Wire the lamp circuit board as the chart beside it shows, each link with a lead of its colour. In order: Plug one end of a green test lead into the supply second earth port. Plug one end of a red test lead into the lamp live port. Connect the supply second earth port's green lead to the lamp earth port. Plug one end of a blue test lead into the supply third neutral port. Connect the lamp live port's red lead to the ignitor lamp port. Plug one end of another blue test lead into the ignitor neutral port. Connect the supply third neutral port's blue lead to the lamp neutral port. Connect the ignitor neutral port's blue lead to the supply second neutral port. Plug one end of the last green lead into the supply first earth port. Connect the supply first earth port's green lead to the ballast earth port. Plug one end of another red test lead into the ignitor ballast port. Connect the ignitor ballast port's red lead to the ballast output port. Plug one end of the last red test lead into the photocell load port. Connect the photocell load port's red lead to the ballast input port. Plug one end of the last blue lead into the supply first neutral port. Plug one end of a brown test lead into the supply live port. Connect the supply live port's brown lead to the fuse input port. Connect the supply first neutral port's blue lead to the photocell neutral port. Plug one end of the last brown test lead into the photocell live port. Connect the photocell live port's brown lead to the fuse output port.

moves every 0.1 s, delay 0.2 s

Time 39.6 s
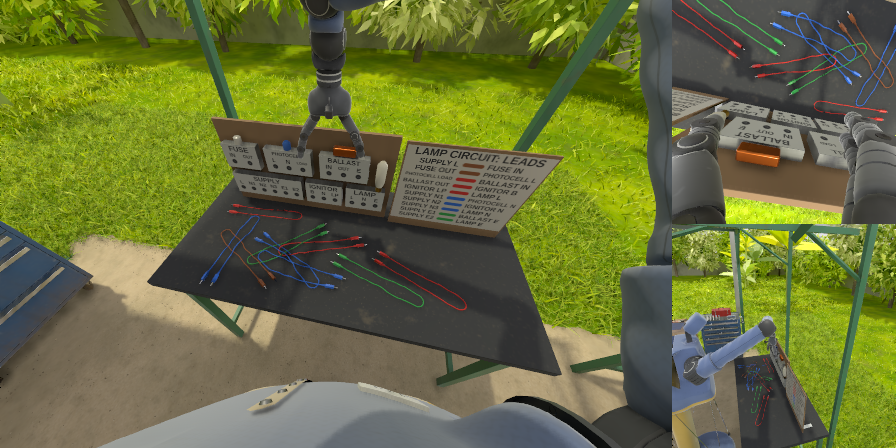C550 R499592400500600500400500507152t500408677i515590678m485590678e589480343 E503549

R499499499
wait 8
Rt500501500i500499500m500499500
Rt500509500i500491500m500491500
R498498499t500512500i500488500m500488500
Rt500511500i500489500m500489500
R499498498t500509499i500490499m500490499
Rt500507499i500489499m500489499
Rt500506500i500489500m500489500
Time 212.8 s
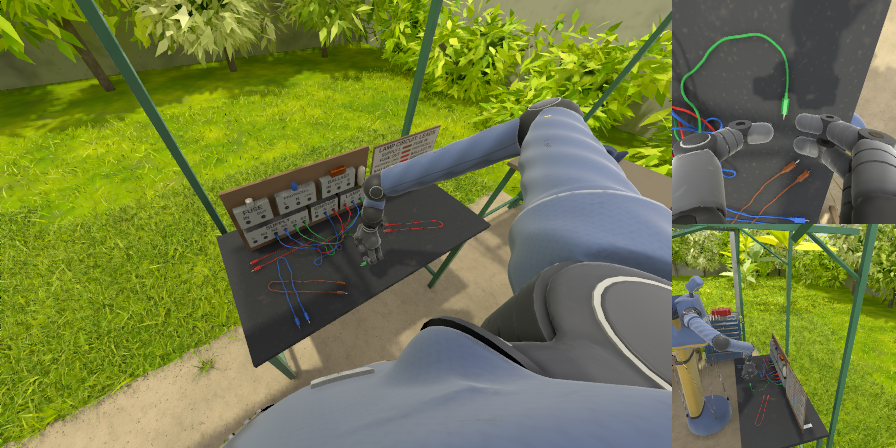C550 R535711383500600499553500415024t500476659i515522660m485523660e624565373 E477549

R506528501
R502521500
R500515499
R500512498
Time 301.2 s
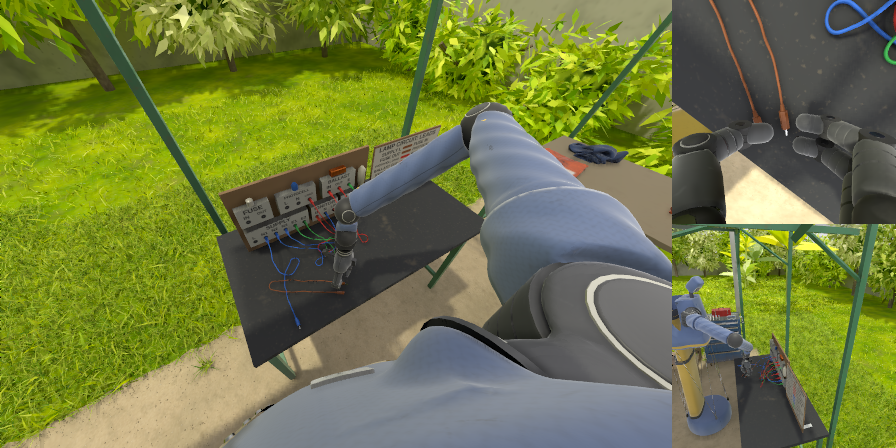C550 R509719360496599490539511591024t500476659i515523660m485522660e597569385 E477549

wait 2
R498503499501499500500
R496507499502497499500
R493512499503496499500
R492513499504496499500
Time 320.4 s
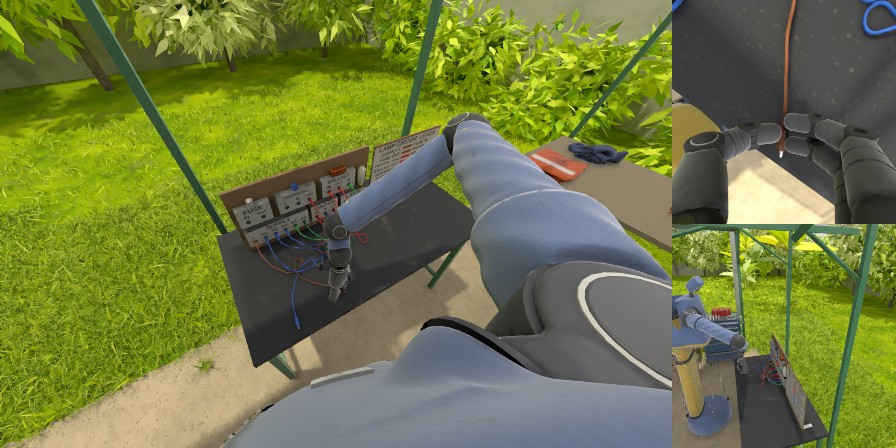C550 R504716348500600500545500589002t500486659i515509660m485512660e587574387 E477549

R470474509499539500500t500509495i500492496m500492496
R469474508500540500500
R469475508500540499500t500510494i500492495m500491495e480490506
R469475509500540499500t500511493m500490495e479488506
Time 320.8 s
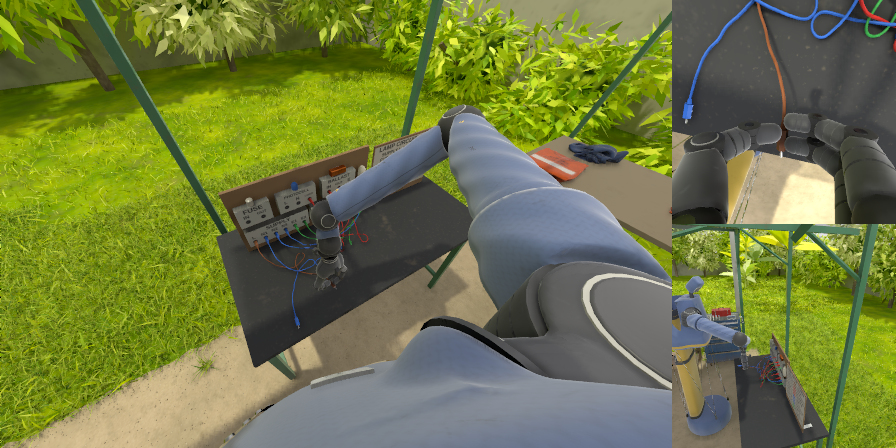C550 R494707352500600499584500554002t500486659i515509660m485512660e581571389 E477549

R470474510500540500500
R469474509500541500500
R471476509500540500500t500513492i500491494m500489494
R470478509500540500500
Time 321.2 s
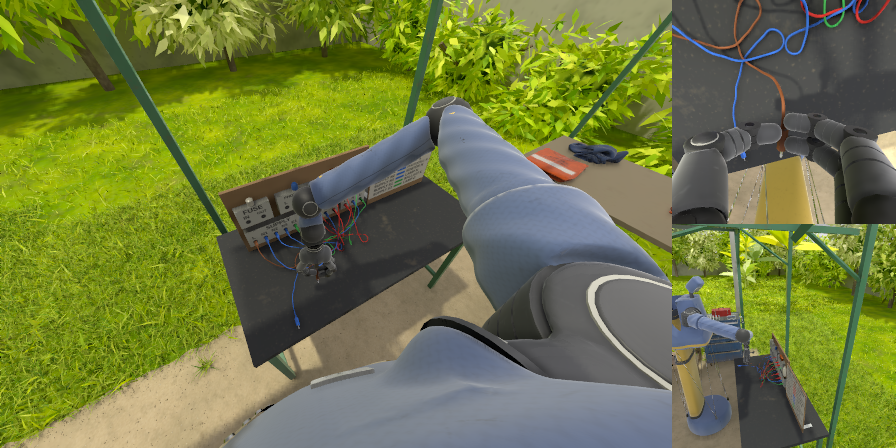C550 R482696356500600499600500500002t500486659i515509660m485512660e572567391 E477549

R470480509500540500500e482492503
R469481509500540500500t500514492i500489494m500488494e475479504
R469482509500540500500e473479503
R470484509500540500500t500515491i500488493m500487493e479488502
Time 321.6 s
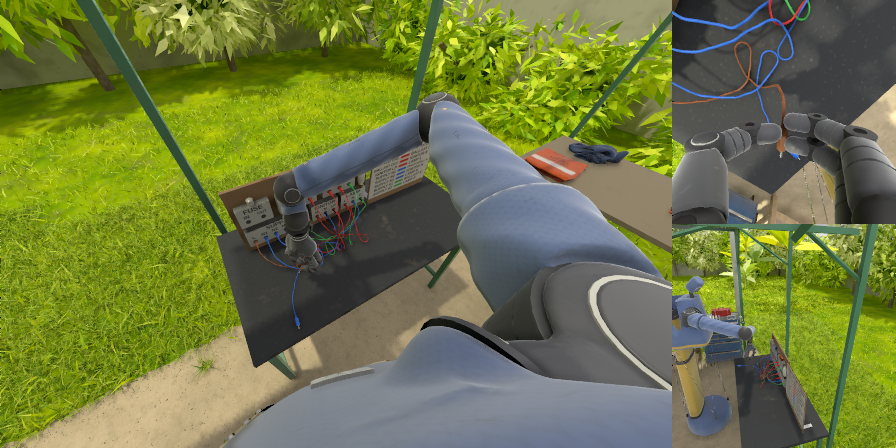C550 R470688361499600499584500445002t500486659i515509660m485512660e563562393 E477549

R470485509500540500500
R470485509500540500500t500516490i500487492m500486492e478490500
R470484509500540501500e475483500
R469484509500540501500e477487500
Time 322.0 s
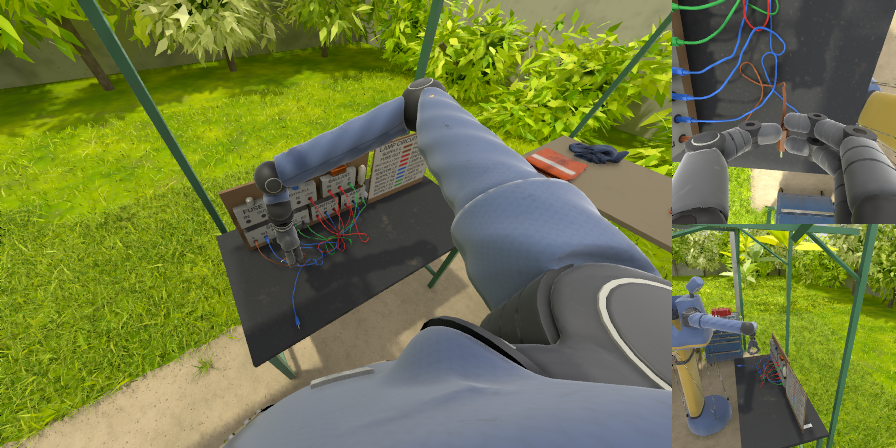C550 R458681365499600500540500408002t500486659i515509661m485512661e553557393 E477549

R471487507500539500500t500517488i500486491m500484491
R471484509501539500500e476485499
R470484509501540501500
R469484509501540501500t500518488i500485491m500483491
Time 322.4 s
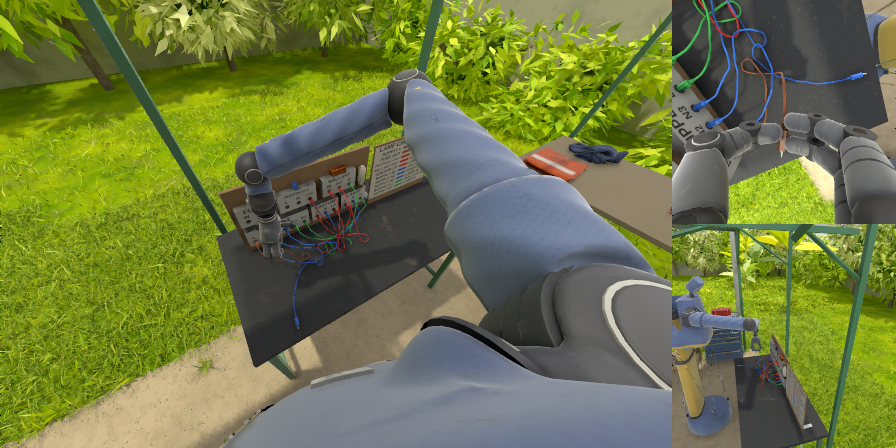C550 R445675370498600500484500401002t500486659i515509661m485512661e542552393 E477549

R471487509500539500500e473483496
R471487511500537500500t500519487i500484490m500483490e470478495
R472489513501531501500e478490496
R476495514500524501500t500521486i500483489m500482489e481494496
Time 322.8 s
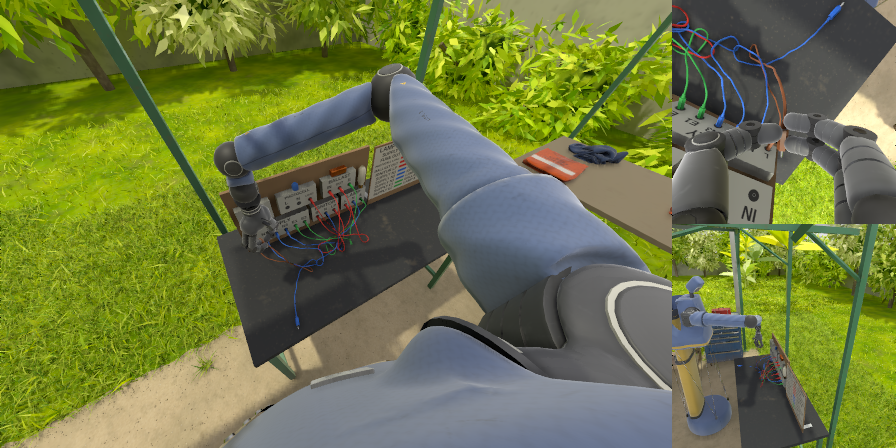C550 R433670375499600502433501425002t500486659i515509661m485512661e531545391 E477549

R481503518500514500500e479489495
R483505521501506500500e482494496
R487511519t500522484i500482488m500480488e488507498
R490512516e492512499
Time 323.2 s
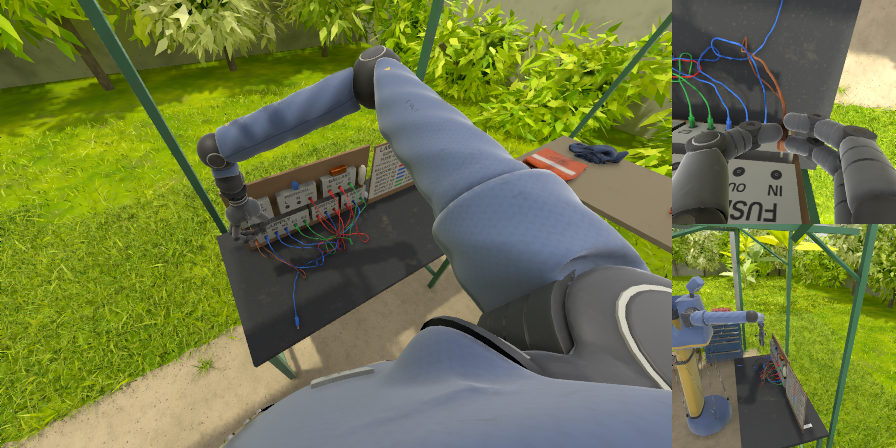C550 R424670382499600502414500448001t500487660i515509661m485512661e523542390 E477549

R494508510e494508499
R496504505
R498500501
R499499499
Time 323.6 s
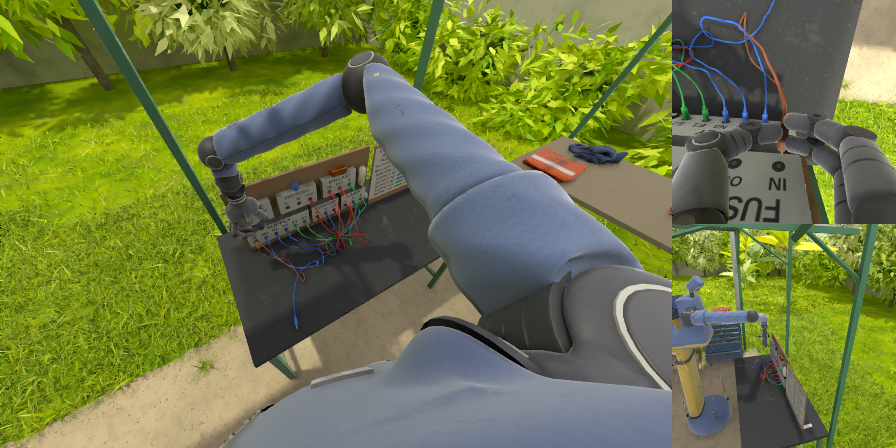C550 R421675388499600502414501449001t500487660i515509661m485512661e520545389 E477549

hold
hold
hold
hold
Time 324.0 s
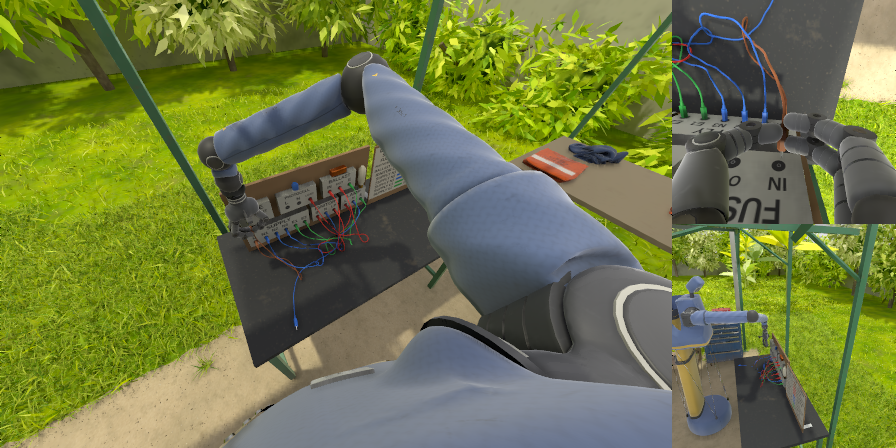C550 R421675389499600503414501449001t500487660i515509661m485512661e520545389 E477549

hold
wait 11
R498499501500501500500
R497499504
R496499505500501500500
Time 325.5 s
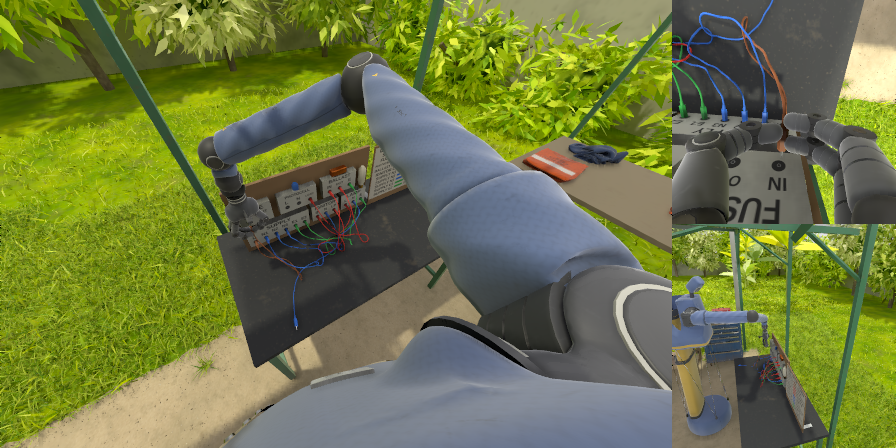C550 R420675389499600503414500449001t500487659i515509661m485512661e520545389 E477549

R496499505
R496499505
R496499505
R497498504
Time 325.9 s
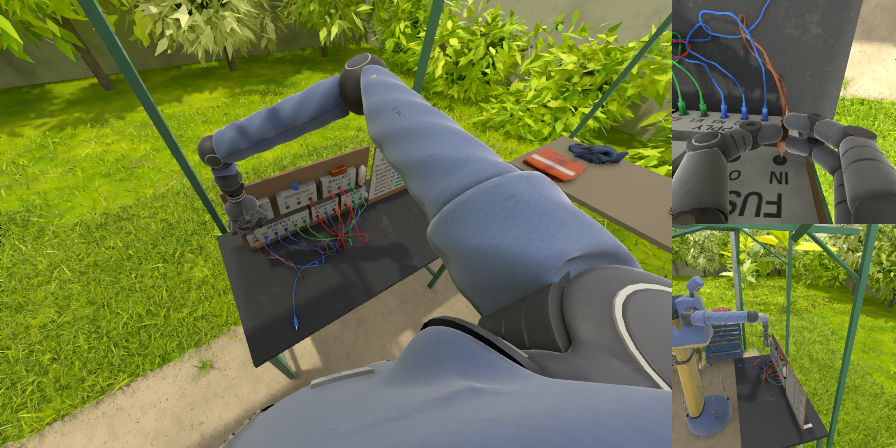C550 R419675392499600503413500450001t500487659i515509661m485512661e519546389 E477549

R497497503
R497497502
hold
hold
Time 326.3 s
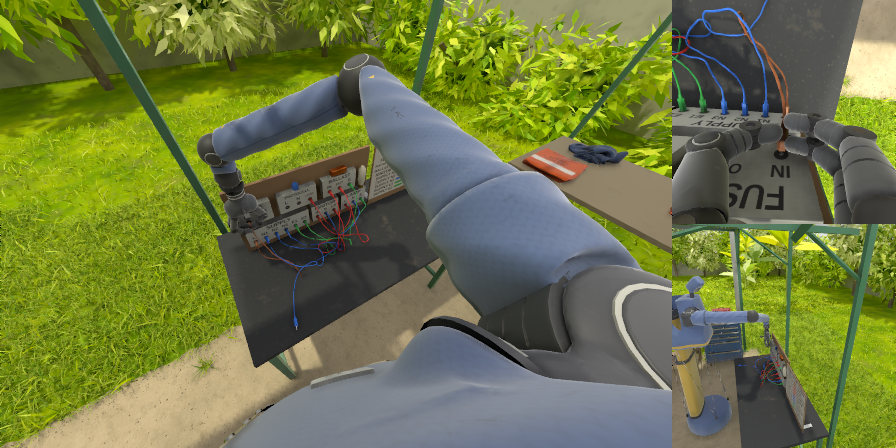C550 R418675394499600502413500450001t500487660i515509661m485511661e518546389 E477549

hold
hold
hold
R498497501
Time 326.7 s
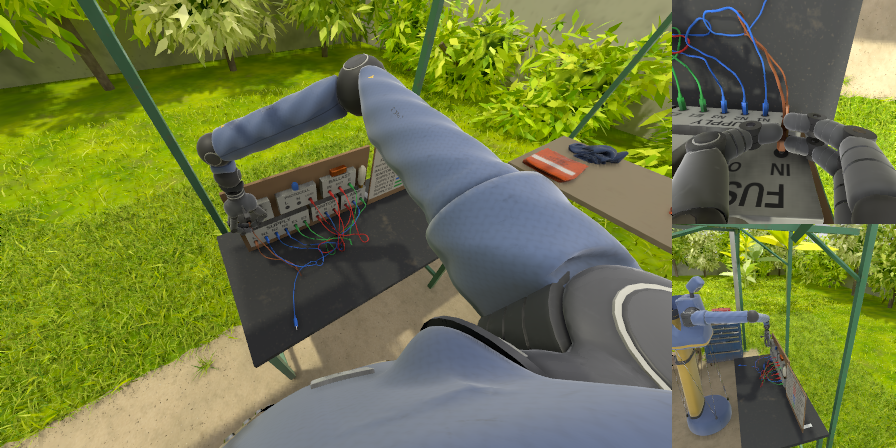C550 R418675394499600502413500450001t500487660i515509661m485511661e518546389 E477549

R496496504
R494496506
R494497507
R495497506
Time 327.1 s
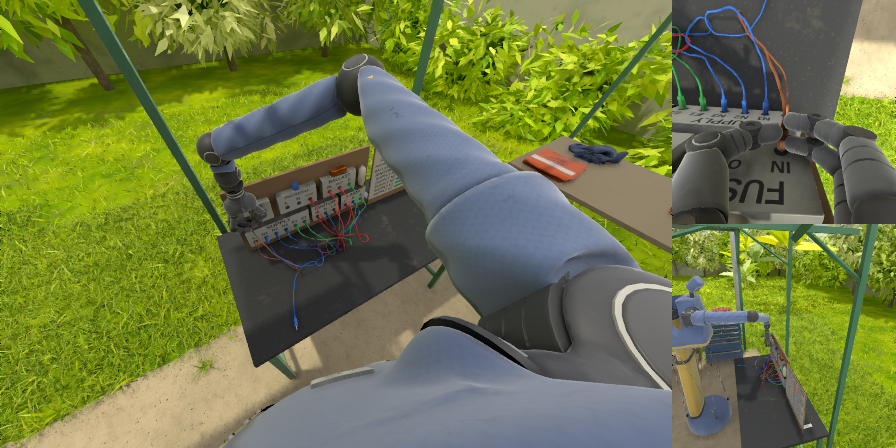C550 R417675395499600502413500450001t500486660i515509661m485511661e517546389 E477549

R496497504
R497498502
R498499500
R499499500
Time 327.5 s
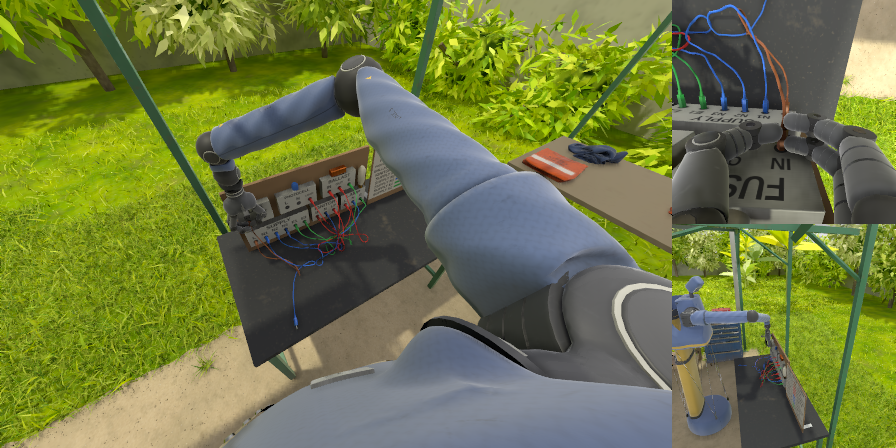C550 R417675396499600502413500450001t500486660i515509661m485511661e516547389 E477549

hold
hold
hold
R499499499t500523483i500481488
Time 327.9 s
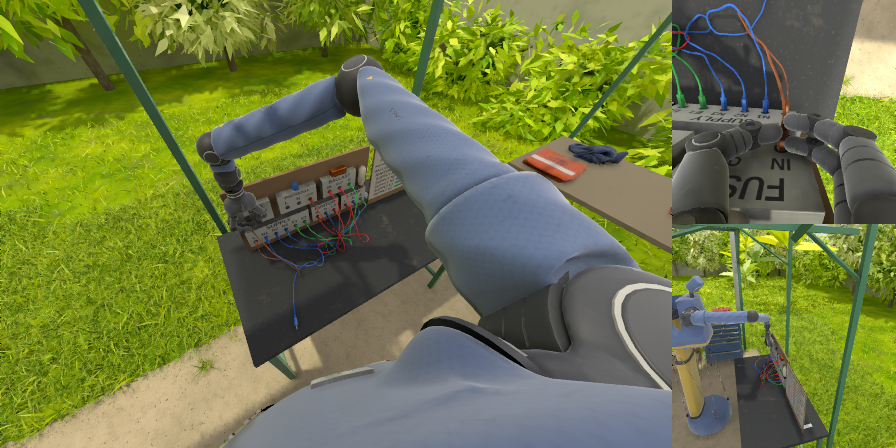C550 R417675395499600502413500450001t500486660i515509661m485511661e517546389 E477549

Rt500517488i500488491m500486491
Rt500502496i500501497m500499496
R499499498t500492498i500512499m500510498
Rt500489500i500514500m500512499
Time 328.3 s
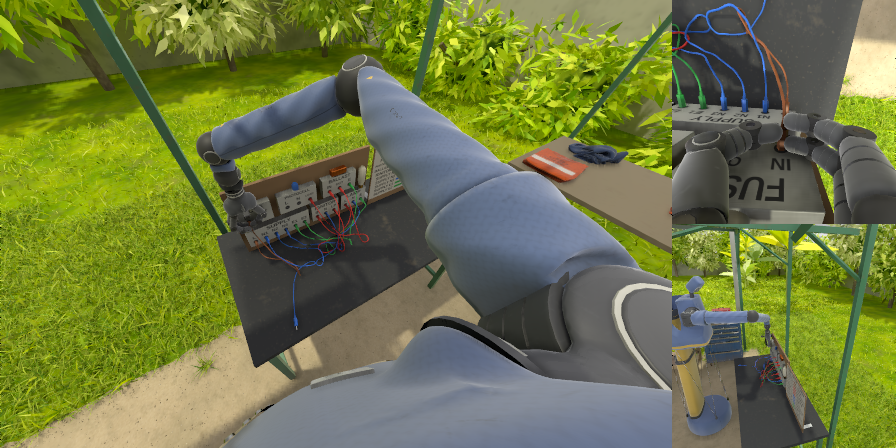C550 R417675395499600502413500450001t500486660i515509660m485512661e517546389 E477549

R500498498t500488501i500514501m500511501
Rt500494501i500506501m500505501
Rt500499500i500502500
hold
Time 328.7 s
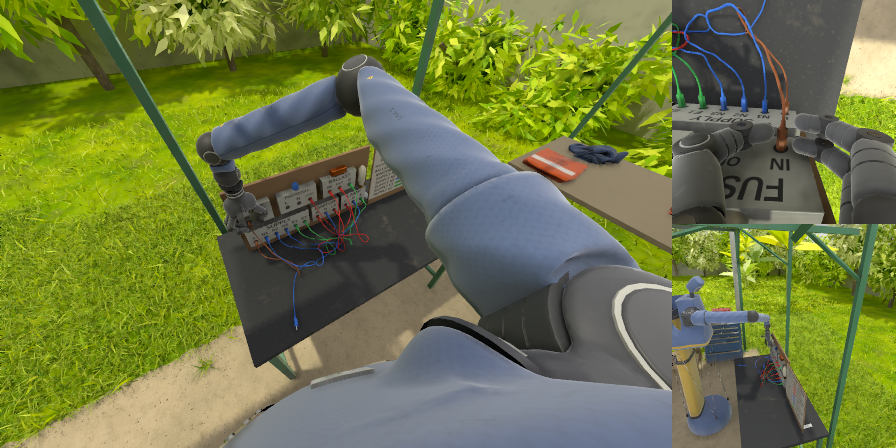C550 R417675395499600503413500450026t500475659i515523660m485523660e517546389 E477549

hold
hold
R501492496e501495500
R503485491e505491501
R509480483e510490502
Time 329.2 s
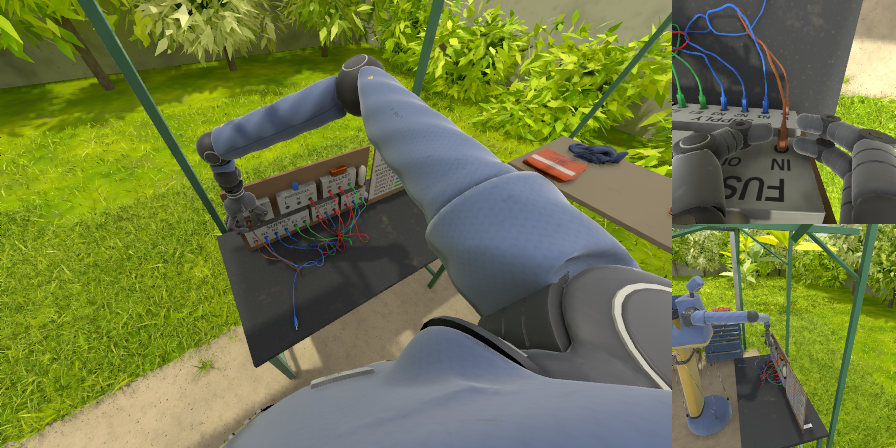C550 R418674395499600503413500450025t500476659i515523660m485523660e518545388 E477549

R514479474e515489503
R518482466499496500500e517489503
R520485462499490500500e515488502
R522490461499479499500
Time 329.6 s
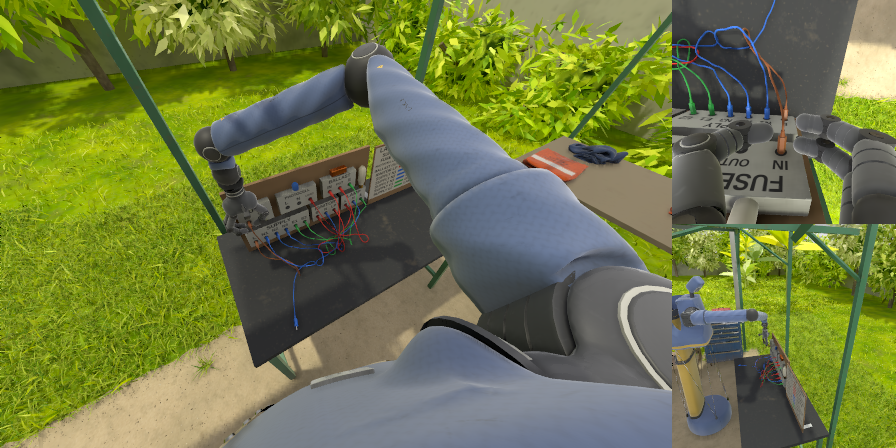C550 R423666385498600503414500448025t500476659i515523660m485523660e524540390 E477549

R522494461499469499500
R521497464499462499500
R520500466500460499500
R519504467500460499500e505492500
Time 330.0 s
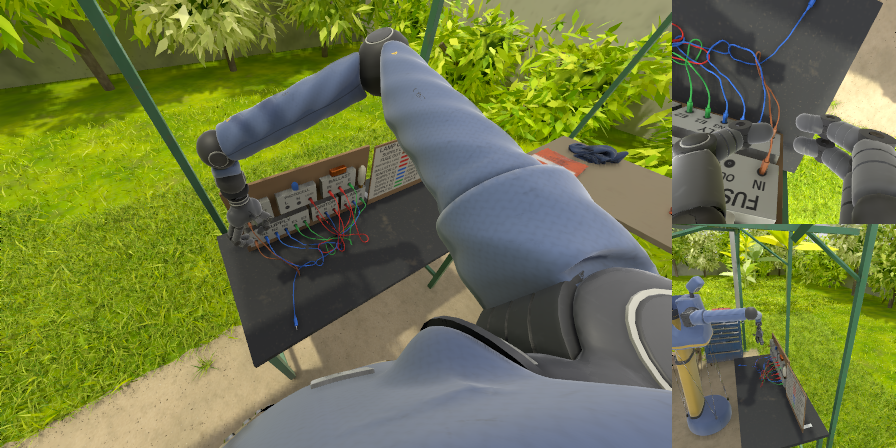C550 R431663370498600502441500419025t500476659i515523660m485523660e529535390 E477549

R518509469499461499500e501494499
R518516470499461499500
R519524469500460499500
R519531469500460499500
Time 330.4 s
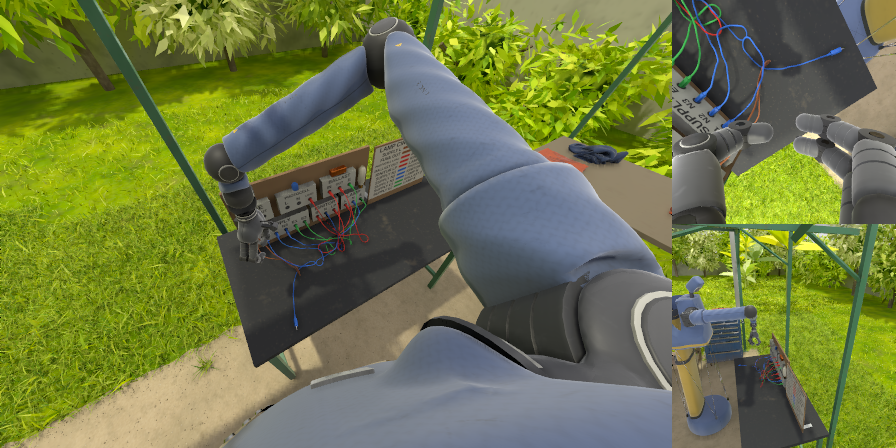C550 R439667358498600500495500400025t500476659i515523660m485523660e530532390 E477549

R518536470500460499500e492517501
R517538470500461500500e490520500
R518539469500461500500e489520500
R519539469500460500500
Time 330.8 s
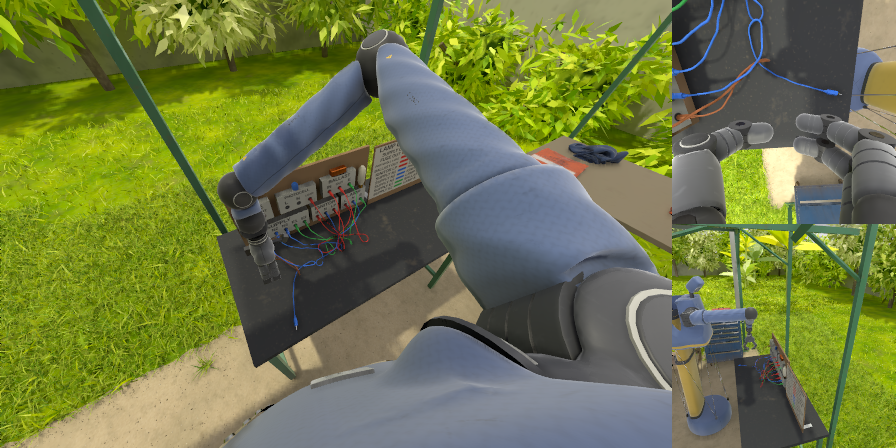C550 R447682346499600500550500413025t500476659i515523660m485523660e526538390 E477549

R518538470500460500500
R518539470500460500500
R518537470500461500500
R517536471501463500500e500544500
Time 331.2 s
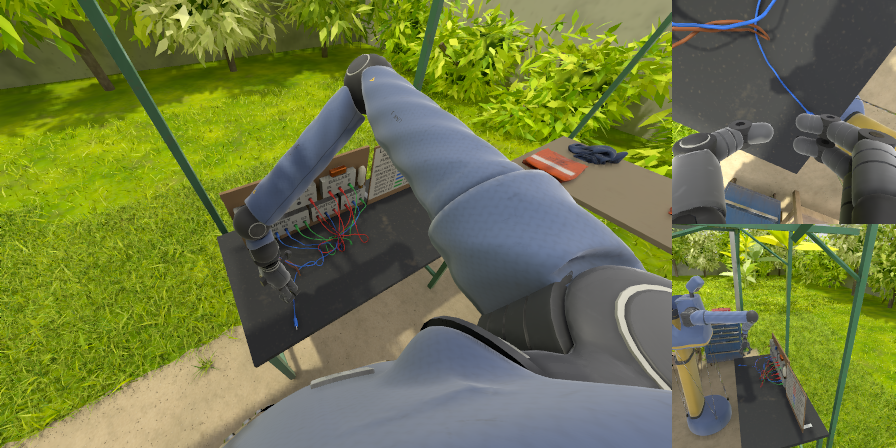C550 R454699333500600499589500454025t500476659i515523660m485523660e520549390 E477549

R515532474501467500500e514558501
R513527478500472500500e512548499
R511522482500476500500e503530497
R507517486501482500500e505526498
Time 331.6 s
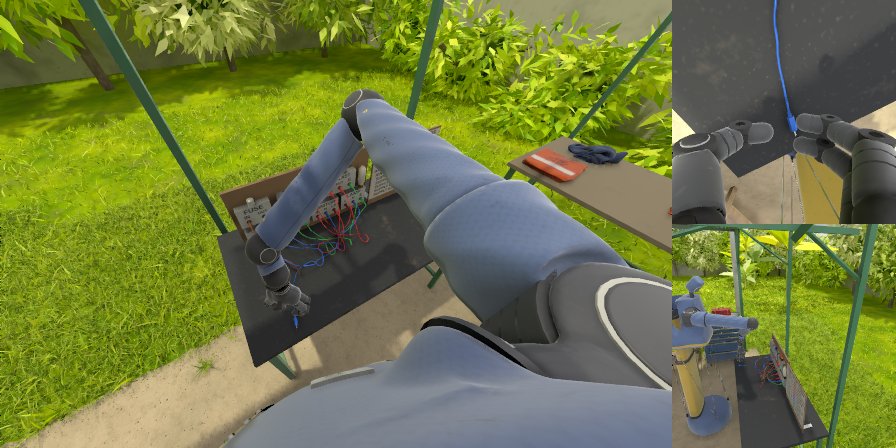C550 R461713323500600499600500501025t500476659i515523660m485523660e521567389 E477549

R506513488501486500500e512528499
R504508492500491500500e512521499
R502504495500495500500
hold
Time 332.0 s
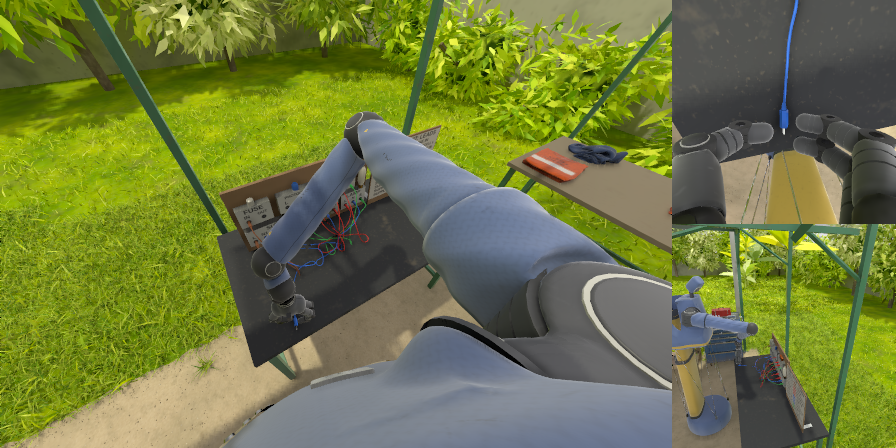C550 R464719318500600500597500523025t500476659i515523660m485523660e523577389 E477549

hold
hold
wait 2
R499505503
R497512507
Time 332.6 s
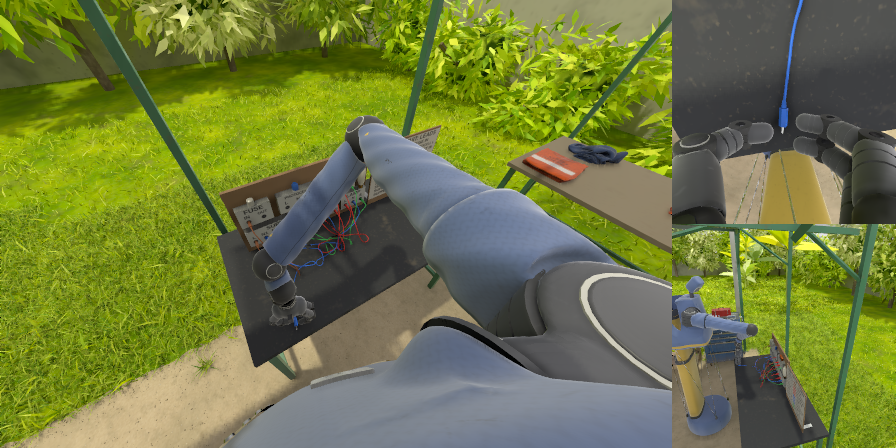C550 R464719318500600500597500525025t500476659i515523660m485523660e523578388 E477549

R497517508
R497518507500499500500
R498516504
R499512501
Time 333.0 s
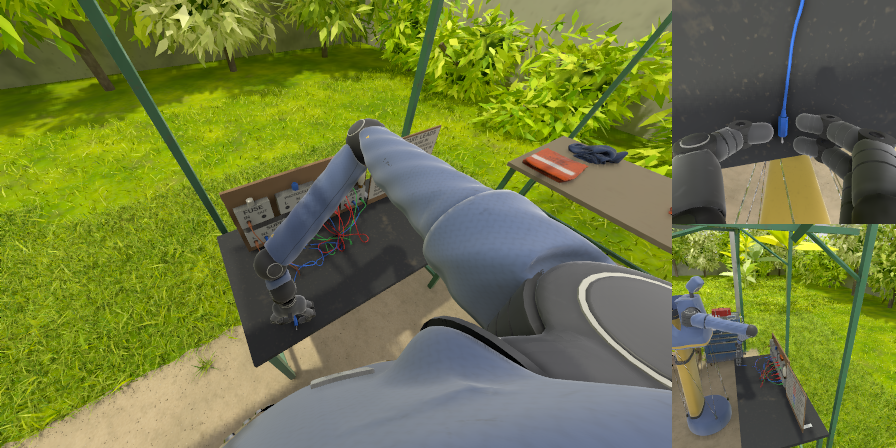C550 R463725321501600500597500525025t500476659i515523660m485523660e525582388 E477549

R500507499
hold
hold
R500499499t500505500i500495500m500495500
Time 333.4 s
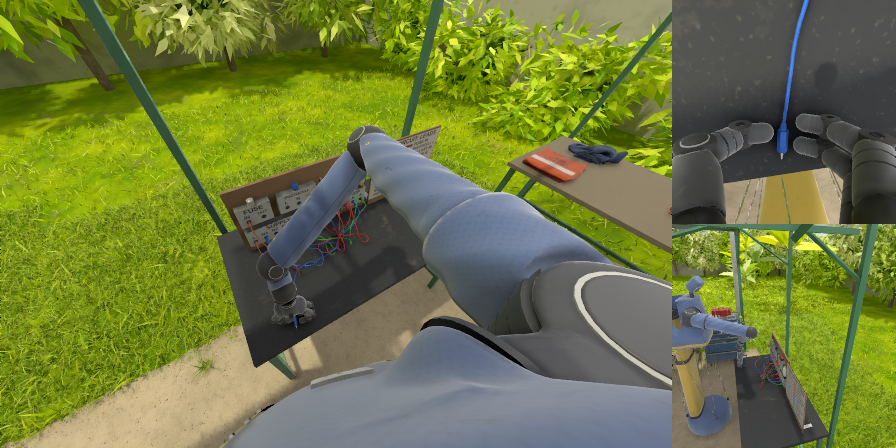C550 R463729322500600500597500525024t500476658i515523660m485523660e525584387 E477549

R500497499
Rt500505500m500495500
R500497498t500503500i500495500m500495500
Rt500503500i500495500m500495500
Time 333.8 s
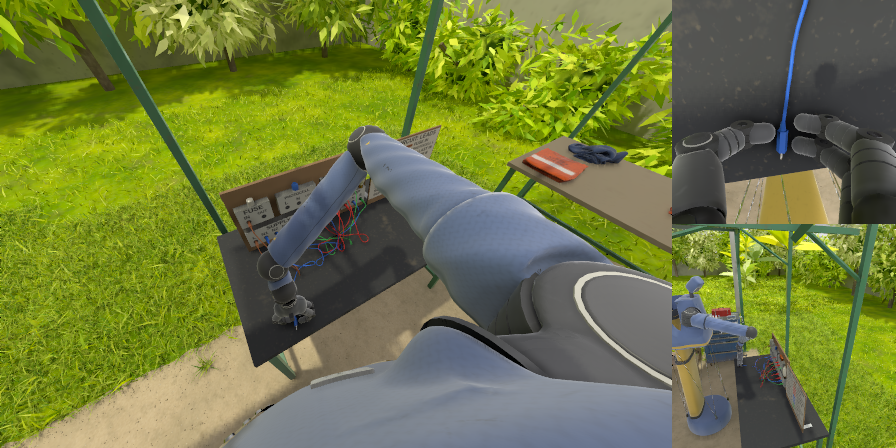C550 R463729322500600500597500525016t500480658i515519660m485519660e525584388 E477549

Rt500503500m500495500
Rt500503500i500495500m500495500
Rt500504500i500495500m500495500
R499499499t500504500m500495500
